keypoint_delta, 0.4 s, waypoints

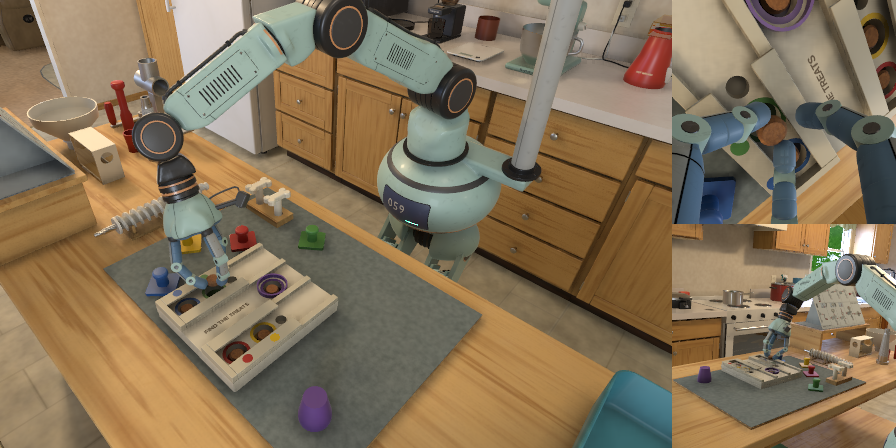R -195 551 562, 29 91 -28, -26 -21 -94, 25, tips 0 -20 147, 16 9 146, -19 12 146. Base. Camera 626, 2 61 79, 100 -3 0

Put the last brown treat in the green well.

R500504499498498497501500505t500501500i499500500m500499499 B500500500
